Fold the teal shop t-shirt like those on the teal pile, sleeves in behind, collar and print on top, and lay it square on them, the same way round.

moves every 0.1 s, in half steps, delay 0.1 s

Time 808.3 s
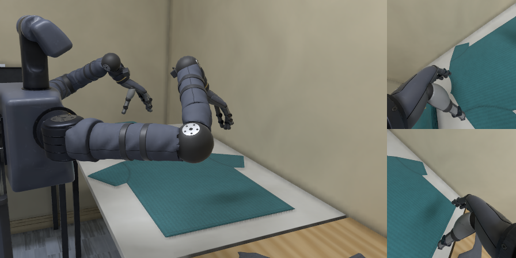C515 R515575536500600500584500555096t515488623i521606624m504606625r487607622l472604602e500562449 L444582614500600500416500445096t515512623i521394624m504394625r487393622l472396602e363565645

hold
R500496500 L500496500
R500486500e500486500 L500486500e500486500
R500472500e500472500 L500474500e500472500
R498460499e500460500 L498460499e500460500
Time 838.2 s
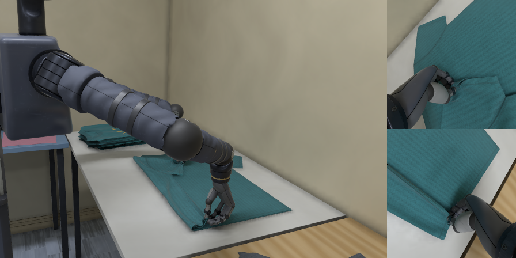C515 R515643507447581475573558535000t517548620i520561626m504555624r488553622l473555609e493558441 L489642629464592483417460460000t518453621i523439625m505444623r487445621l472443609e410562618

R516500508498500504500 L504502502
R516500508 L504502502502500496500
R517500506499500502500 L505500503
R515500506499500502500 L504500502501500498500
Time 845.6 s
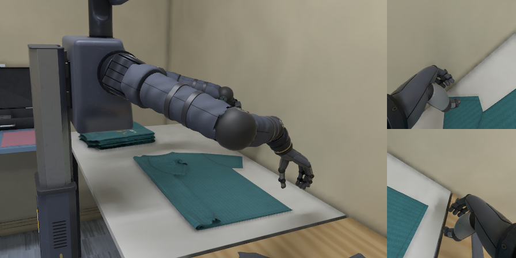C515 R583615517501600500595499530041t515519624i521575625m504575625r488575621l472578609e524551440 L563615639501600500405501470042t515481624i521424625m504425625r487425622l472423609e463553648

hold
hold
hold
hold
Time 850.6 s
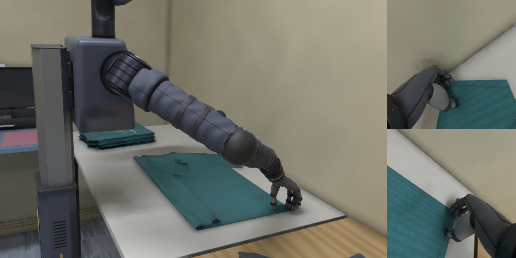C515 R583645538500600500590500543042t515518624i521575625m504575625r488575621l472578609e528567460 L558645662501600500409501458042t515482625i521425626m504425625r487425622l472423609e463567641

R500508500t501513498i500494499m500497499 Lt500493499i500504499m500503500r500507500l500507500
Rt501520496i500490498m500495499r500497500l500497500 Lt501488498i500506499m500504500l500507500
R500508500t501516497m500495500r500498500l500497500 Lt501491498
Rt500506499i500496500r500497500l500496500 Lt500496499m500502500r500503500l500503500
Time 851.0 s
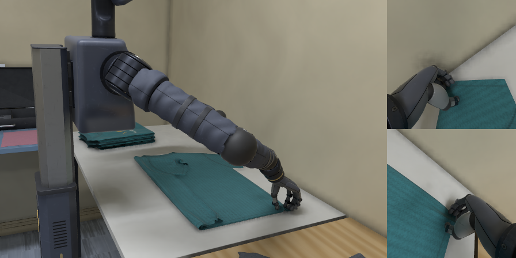C515 R583646538500600500590500543021t516533621i521567624m504571624r488570621l472572609e528567460 L559645662501600500409500458031t515474624i521429625m504428625r487431622l472429609e463567641

R498508499t500498502m500498501r500495500l500496500 Lm500502500r500503500l500503500
Rt500495502i500500501m500498501r500495500l500496500 Lt500501501i500501500
R498510499t500495502i500501501r500496500l500497500 Lt500502501
Rr500497500l500497500 Lr500501500l500501500
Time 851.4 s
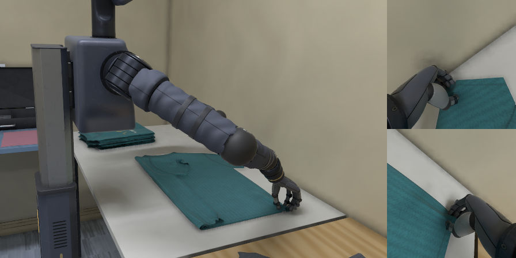C515 R583646538501600500590499543018t516534622i521565624m504568624r488565621l472567609e528567460 L559645662501600500409501458028t515473624i521430625m504430625r487434622l472432609e463567641

Rt499495502m500499501l500497500 Lr500501500l500501500
Ll500501500
Rt499494501i500502500m500501500r500502500l500501500 Lt500502500r500499500l500499500
R496512498t499491501i500504500m500503500r500506500l500507500 Lt500503500i500499500m500499500r500495500l500495500
Rt499490502i500506501m500505501r500509500l500509500 Lt500504500r500493500l500493500
Rt499490502l500507500 Li500498500m500498500
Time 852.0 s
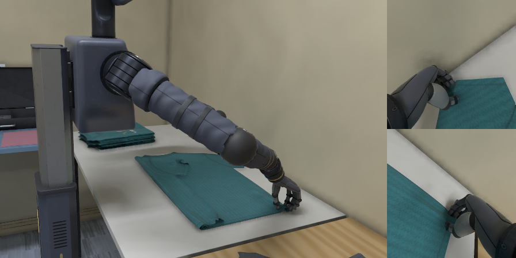C515 R583646538501600500590499543021t515531623i521567624m504567624r488565621l472567609e528567460 L559645662501600500409501458030t515475624i521430625m504430625r487433622l472431609e463567641

Rt500490501i500504501m500504501 Lt500503501
Rt500490501i500503501 Lt500503501m499499501
Rt500490501i500503500m500503501 L499508502i500499501
Rt500497501i501500500m500501501r500497500l501497500 Lt500501500i500501501m500501500r500501500l500501500
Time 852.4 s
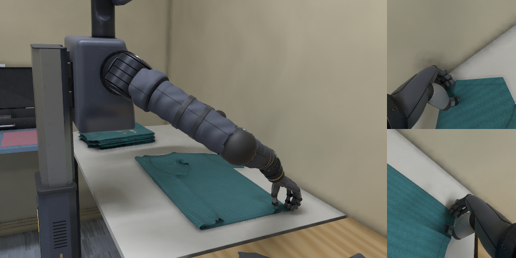C515 R583645538500600500590499543031t515525624i521571626m504571625r488572621l472574609e528567460 L558645662501600500409501458033t515477624i521429625m504429625r487428622l472426609e463567641

Ri500499500 Lt500495499i500501500r500505500l500505500
R498512499t500505500i500496500m500499500r500494500l500494500 Lt501490498i500503499m500502499
Rt501510498i500494499m500498499 Lt501490498i500503499r500504500
Rt501514497i500492498m500496499r500496500 Lt501492498i500504499m500502499
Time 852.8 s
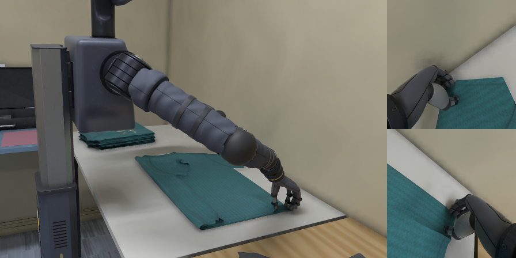C515 R583645538500600500590500543032t515523624i521570626m504571625r488568622l473570609e528567460 L558646662501600500409501458028t515473624i521430625m504430625r487432622l472430609e463567641

Rt502514496i500492498m500496499l500498500 Lt501489497i500506499m500504499l500501500
Rt501511497i499493498m500496499r500498500 Lt501488497i500507499r500501500
R498508499t501508498i499495499m500496500r500498500l500498500 Lt501486495i500508498m500505499r500502500l500502500
Rt501508498i500495499m500496500r500498500l500498500 Lt501489496i500508498m500505499r500503500l501503500
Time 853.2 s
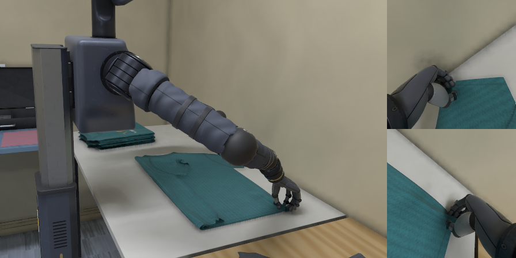C515 R583646538500600500590500543010t516539621i521561623m504566623r488564621l472566609e528567460 L559646662501600500409501458011t516460621i521436624m504433624r487434622l472432609e463567641

R498508499i500495499r500497500l500497500 Lt500493498m500504500r500503500l501504500
R498510499t500504499m500498500r500497500l500497500 Lt500499500i500503500
Rt499500500i500498500m500499501r500497500l501497500 Lt500501501r500503500l500503500
Rt499497502i500500501 L500506500t499504503i500501501m500500501
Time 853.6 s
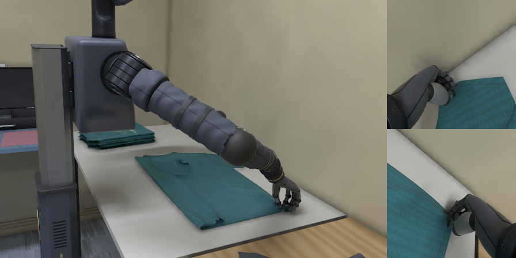C515 R583646538501600500590499543003t517542620i521558623m504562623r488561622l472563609e528567460 L558646663501600500409500458000t517453619i521440623m504438623r487437622l473436609e463567641

Rt499495502m500501501r500498500l500498500 L500508500t499506503i500499501r500502500l500502500
R496512498t499495502i500501501m500501501 Lt499506502r500502500l500502500
Rt499495502r500498500l500498500 Lt499505502i500498501m500500501r500502500l500502500
Rt499495502i500502501m500501501r500499500l500499500 Lt500504501i500498501
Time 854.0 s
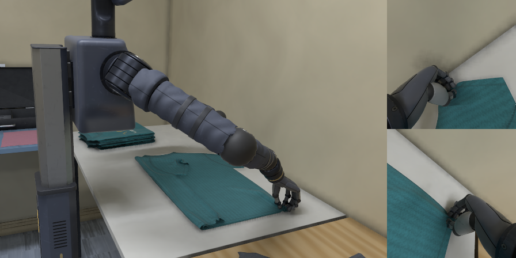C515 R583646538501600500590499543006t516539622i521558624m504562624r488558622l472560609e528567460 L558646662501600500409501458005t516460622i521441624m504439624r487441622l473439609e463567640

Rt499494502r500501500l500501500 Lt500504501i500497501m500499501r500500499l500499500
Rt499493502i501503501m500499501r500504500l500504500 Lt500507502i500498502m500500501r500497500l500497500
Rt500497501i500502501m500501501r499500500l501500500 Lt500505502i500495502m500498501r500499500l500499500
Rt500502500i500499500m500501500r500499500l500499500 Lt500499500i500498500m500500501r500502500l500502500
Rt500504499m500501500r500498500l500498500 Lt500494499i500499500m500501500l500504500
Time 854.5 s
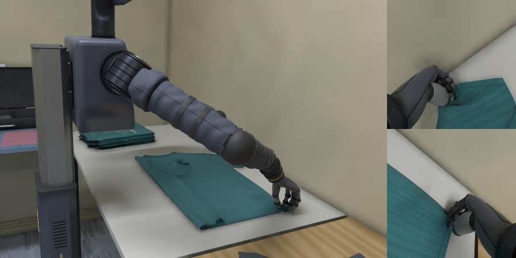C515 R583646538501600500590499543007t516538622i521559624m504561624r487560622l472562609e528567460 L558646662501600500409501458010t515465624i521441625m504439625r487440622l473437609e463567640

R498512499t500505499i500497499m500499500 Li500501500
Rt501510497i500494499m500497500r500499500l500499500 L500508500t501491497i500503499m500502499r500501500l500501500
Rt501513495i500493497m500496499 Lt501488496i500505499m500504499r500501500
R499512497t502518492i500490496m500495498r500499500l500499500 Lt502486494i500507498m500504499l500501500
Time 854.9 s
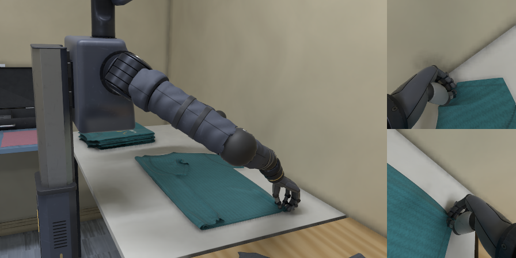C515 R583646538501600500590499543002t516542622i521557624m504560624r487558622l472560609e528567460 L559646662501600500409501458002t516458622i520442624m504440624r487442621l472441609e463567640

Rt502516493m500496499r500498500l500498500 L497508501i500506498m500503499r500501500
Rt502515494i499490497 Lt501493497r500501500
R498512499t501514494i499491497 Lt501495498i500505499m500501500r500501500l500501500
Rt501513494 L500510500t501496499r500501500
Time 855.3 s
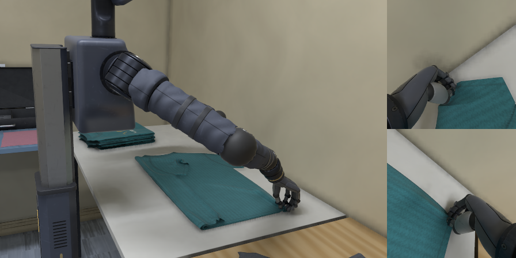C515 R583646538501600501590499543000t516543622i521557624m504559624r487556622l472558609e528567460 L558646662501600500409501458000t515452620i521443624m504444623r487444621l472442609e463567640

Rt501511495i500492497r500499500 Lt501497499i500504499r500501500
Rt501510496i500493498m500498499 Lt501498499r500501500l500501500
Rt501512495i499491497m500497499 Lt501497499r500501500
Rt502517492i499489496m500495498 Lt501494498i499505499m500501500
Rt503522489i499486495m501494498 Lt502489495i499508497m500502499
R499510497t503524488i499485494m501493498 Lt503479489i499513495m500505498
Rt503525487i499484494l500499500 Lt504478488i499514494m501506498r500501500l500501500
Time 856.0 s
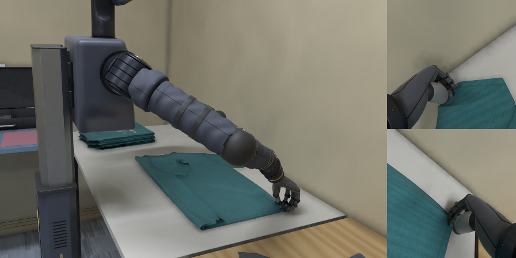C515 R583646538501600501590499543000t516543622i521557624m504559624r487555621l472557609e528567460 L559646662501600500409501458000t515452621i521444624m504445623r487445621l472444609e463567640

R498512499t504526486i499483493m500493497
Rm500492497r500499500l500498500 Li499515494r500501500
L499512502501498503500t505480489m500505498r500501500l500501500
R499512497 Li500516494
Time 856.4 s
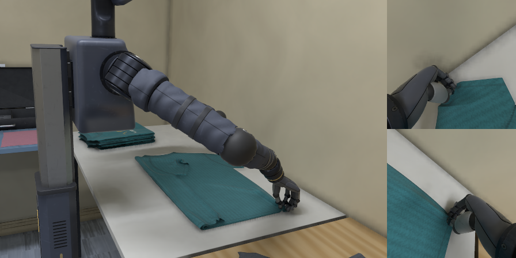C515 R583646538501600501590499543000t515543622i520557625m504558624r487554622l472556609e528567460 L559646662501600500409501458000t514450620i520444624m505446623r487446621l472444609e463567640

Lr500501500
L496512503t505479488m500506497l500501500
Rt504527486 L497512501i499516493r500501500
hold
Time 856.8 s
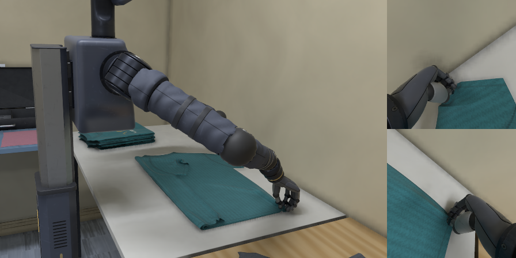C515 R583646538501600501590499543000t515543622i520557625m504558624r487554621l472555609e528567460 L559646662501600500410501457000t514449620i521444624m504447624r487447622l472445609e463567640

Ri500482493
Rr500499500
hold
L502504501500500500500
L500504500
L497506501
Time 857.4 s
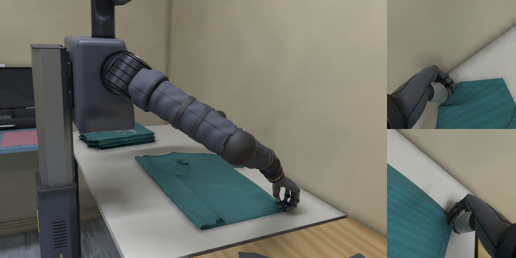C515 R583646538501600501590499543000t515543622i520557625m504558624r487553621l472555609e528567460 L559646662501600500410501457000t514449620i521444624m504447623r487448622l472446609e463567640

L494502499502500501500
L494496499
L496492500503500499500
L498490499
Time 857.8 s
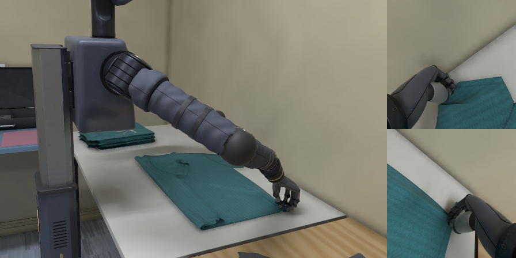C515 R583646538501600501590499543000t515543622i520557625m504558624r487553621l472555609e528567460 L557645662501600501410501457000t514449620i521444625m504447623r487448622l472446609e461567642

L499490497501502498500
Rl500499500 L499490497501500498500
L500494500501500498500
L501500498
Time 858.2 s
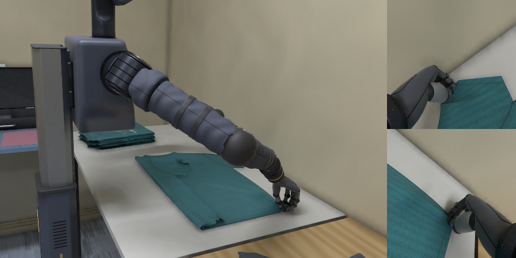C515 R583646538501600501590499543000t515543622i520557625m504558624r487553621l472555609e528567460 L557643662503600502410503457000t514449620i521444625m504447623r487448621l472446609e459566645

Lt501507505i501503501m500502502r500505500l500505500
Lt501508505r500501500l500501500
Li500505500m500502501l501500500
R502502501500500500500 Lt501495499i499507498m501502499
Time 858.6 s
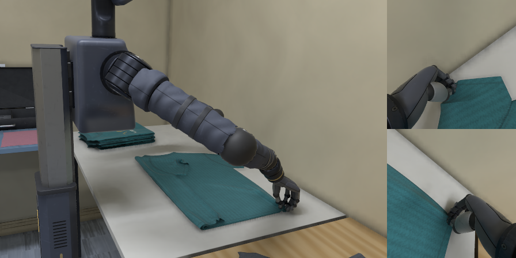C515 R583646538501600501590499543000t515543622i520557625m504558624r487553621l472554609e528567460 L557643662503600502410504457000t515454623i522444626m503448625r487451622l472449609e459566645

Lt502481492i499513495m501506497
Ri500481492m500492496 Lt504472485i498517492m501508495
Rt504527485 Li498517492
Lt505474484i499518491m500508496
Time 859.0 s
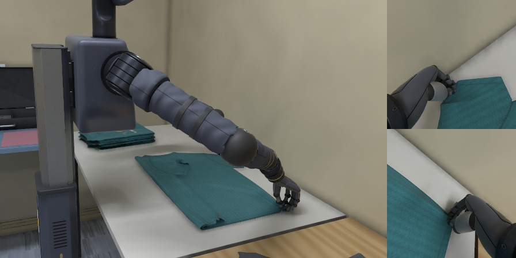C515 R584645538501600501590499543000t515544622i520557625m504558624r487553621l472554609e528567460 L557643662503600502410504457000t514451623i520445626m504449625r487449622l473447609e459566645

Rm501493498r500499500 Lt504477486i501518492
Lt503486492i500512495m500505498
L500500500t502492495i499508497m501502499
Rt503527485 L500496500t501504499i499500499m500495500r499493501l498493501
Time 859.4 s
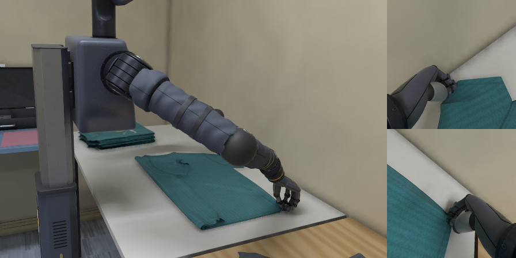C515 R584645538501600501590499543000t516544622i522557625m504555624r487552621l472554609e528567460 L557643662503600502410504457000t514448621i523446625m502450624r487449621l473447609e459566645

L500490500t499524503i500485502m500478503r500483501l498484502
L500488500t499538503i500473502m498471503r500474500l500478501
L497490501t499534502i500481501m501478500r501481499l501481499
L496492498t500518500i498487499m502489499l501490499
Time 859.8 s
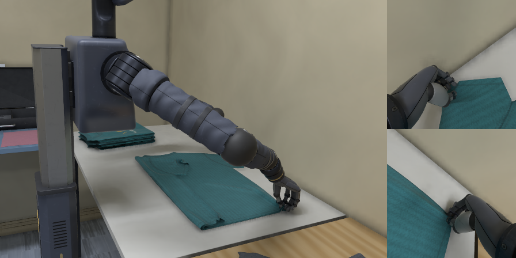C515 R584645538501600501590499543000t516544622i522557625m504555624r487552621l472554609e528567460 L557641662503600502410504457024t514470623i523431627m502431627r487432622l471431611e458565646

L496492498m502496499r500494500l501492499
L498494499499498497500t501501500i499497499l501495499
L497496501
L496500500500500500500t501500501
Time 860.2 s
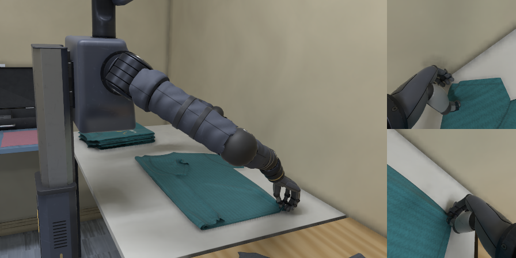C515 R584645538501600501590499543000t516544622i522557625m504555624r487552621l472554609e528567460 L556639661504600502410504457054t514488623i522419626m504420626r487420622l472418610e456564648

L494500499
L492502498t501499501i499501500
L490502497
L492502498
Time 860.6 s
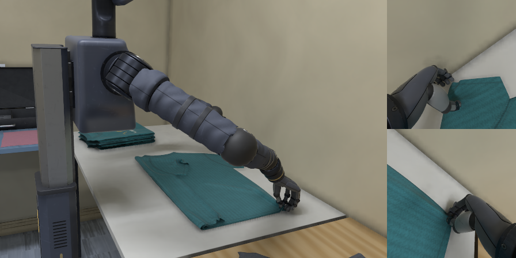C515 R584645538501600501590499543000t516544622i522557625m504555624r487552621l472554609e528567460 L555639661504600502410505457054t515488624i521419626m504420626r487419622l473417609e455564649

L494502499
L496502500
L498504499
L498506499
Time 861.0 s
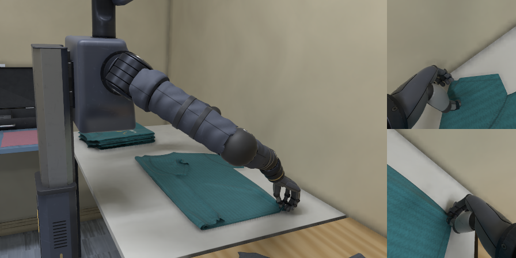C515 R584645538501600501590499543000t516544622i522557625m504555624r487552621l472554609e528567460 L553640661504600502410505457052t515487625i521420626m504420626r487419622l473417609e453565650

L501506498
L501508498
L501510498
L500510500
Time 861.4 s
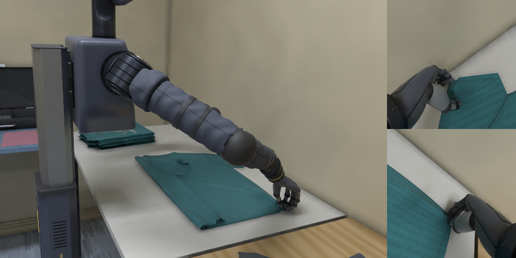C515 R584645538501600501590499543000t516544622i522557625m504555624r487552621l472554609e528567460 L553641661504600502410505457052t515487625i521420626m504420626r487419622l473417609e454565650

L499510502
L499512502
L500512500
L501508498
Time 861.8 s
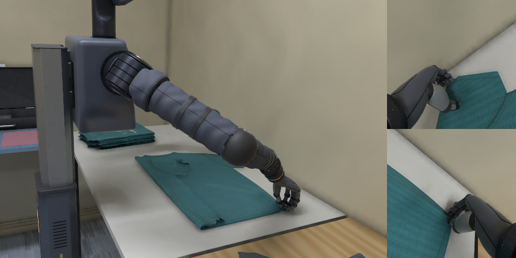C515 R584645538501600501590499543000t516544622i522557625m504555624r487552621l472554609e528567460 L553643661504600502410504457052t515487625i521420626m504420626r487419622l473417609e454566649

hold
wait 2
L500502500
L500504500
L502508501
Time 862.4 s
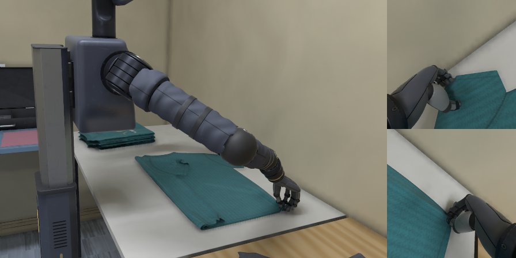C515 R584645538501600501590499543000t516544622i522557625m504555624r487552621l472554609e528567460 L553644661504600502410504457052t515487625i521420626m504420626r487419622l473417609e454567648

L502508501
L500508500
L500508500
hold
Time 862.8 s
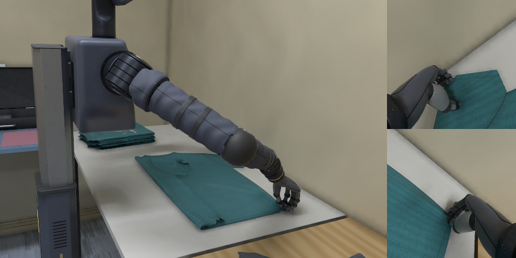C515 R584645538501600501590499543000t516545622i522557625m504555624r487552621l472554609e528567460 L553645661504600502410505457053t515487625i521420626m504420626r487419622l473417609e455568648

hold
Lt501499500
hold
hold
hold
hold
L499508502
hold
hold
hold
Lt502498500
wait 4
Lt501497500i500502500m500501500r500507500l500507500
Lt501492499i500504499m500503499
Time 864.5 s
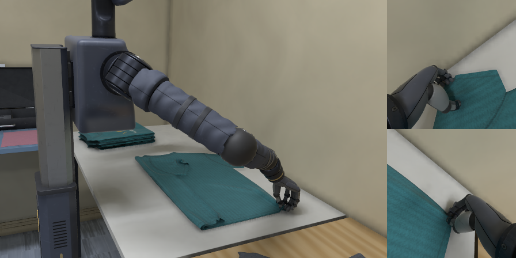C515 R583645538501600501590499543000t516545622i522557625m504555624r487552621l472554609e528567460 L553645661504600502410504457052t515487624i521420626m504420626r487419622l473417609e455568647

Lt501487499i500507499m500504499
Lm500504499r500503500l500502500
Lt501489499i500506500m500504500r500503500l500503500
Lt501495500m500504500r500504500l500504500
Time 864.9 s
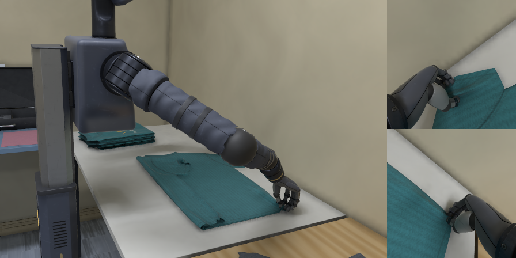C515 R583645538501600501590499543000t516545622i522557625m504555624r487552621l472554609e528567460 L553645661504600502410504457037t515477624i521427625m504424625r487427622l473424609e455568647

Li500502500m500502500
L499508502t500502500i500499500r500499500l500499500
Lt500506500i500496500m500498500r500496500l500496500
Lt500507501m500498501r500495500l500495500
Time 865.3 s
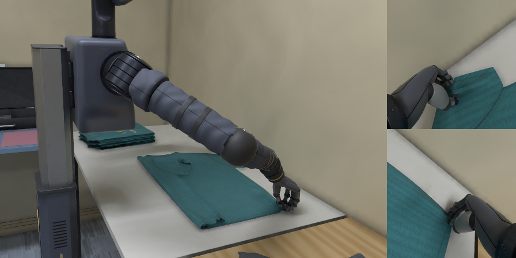C515 R583645538501600501590499543000t516545622i522557625m504555624r487552621l472554609e528567460 L553646661504600502410504457033t515475623i521429625m504427625r487428622l473427609e455568647

Lt500507501i500497500
Lt500507501i500498500
Lt500504501i500501500m500502500r500501500l500501500
Lt500499500r500506500l500506500
Lt500494500i500504500
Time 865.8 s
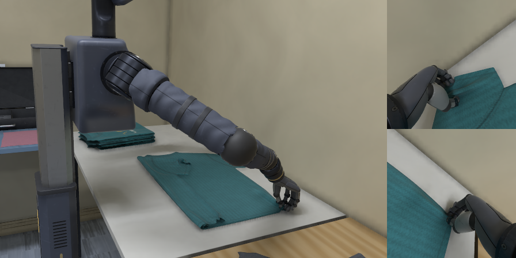C515 R583645538501600501590499543000t516545622i522557625m504555624r487552621l472554609e528567460 L553645661504600502410505457038t515478624i521426625m504426626r487425622l472423609e455568647

L499510502t501491499i500504499m500502499
Lt501486498i500507499m500504499r500502500l500502500
Rl501499500 L499508502i500506499m500504499r500502500l500502500
Lt501488497i500506499m500505499r500503500l500503500
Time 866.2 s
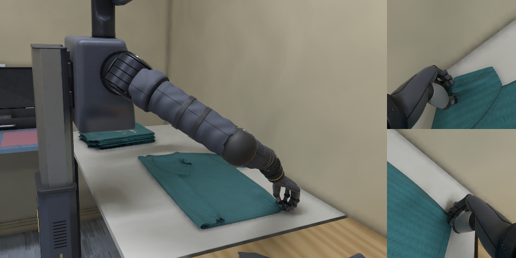C515 R583645538501600501590499543000t516545622i522557625m504555624r487552621l472554609e528567460 L553646661504600502410504457023t516469623i521432624m504429625r487431622l472429609e455568647

L499508502t500494499r500504500l500504500
L499508502t500499500i500501500m500502500
Lt499504502i500500501m500501501r500503500l500503500
L499508502t499505502i500499501
L499510502t499505502r500502500l500502500
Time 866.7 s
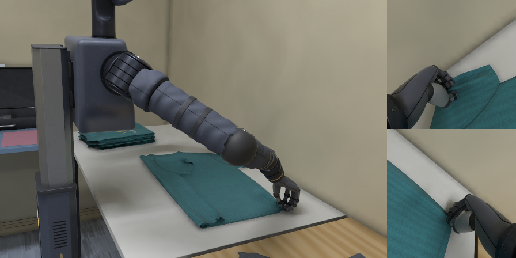C515 R583645538501600501590499543000t516545622i522557625m504555624r487552621l473553609e528567460 L553646661504600502410505457015t516464622i521436624m504433624r487436622l472434609e455568647

Lt500505502i500498501l500501500
Lt499507502i500497501m500499501r500498500l500498500
Lt499508502i500499501m500500501r500497500l500497500
L496510500r500497500l500497500
Lt500503501r500503500l500503500
